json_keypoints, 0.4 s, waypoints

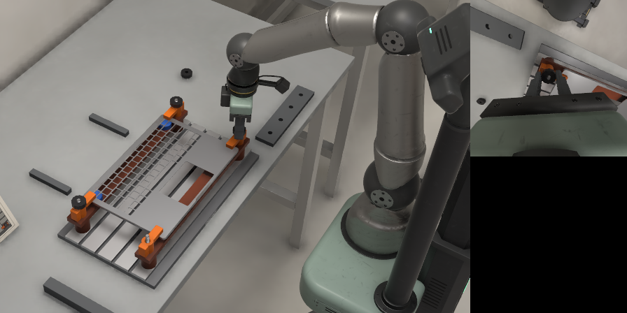R 404 9 99, 0 0 -100, -48 88 0, 28. Base. Camera -190 1128 1349, 32 -60 -73, -85 -52 5
{"arm": {"points": [404.7, 9.2, 219.1, 415.8, -11.9, 99.0, 392.6, 30.6, 99.2]}, "base": [0.0, 0.0, 0.000]}

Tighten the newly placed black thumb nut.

{"arm": {"points": [405.4, 8.5, 219.1, 420.8, -20.6, 99.0, 388.9, 37.7, 99.2]}, "base": [0.0, -0.1, 0.000]}
